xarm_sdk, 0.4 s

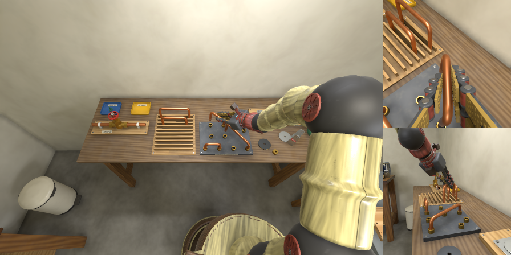R 618 212 1026, 44 60 -67, 87 -45 18, 13. Camera 45 211 1775, 53 15 -84, 27 -96 0
arm.set_servo_cartesian([618.3, 211.8, 1026.3, 165.0, -46.2, 73.7])
arm.set_gripper_position(87)

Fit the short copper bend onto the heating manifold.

arm.set_servo_cartesian([621.2, 205.8, 991.1, 165.1, -46.1, 71.4])
arm.set_gripper_position(0)
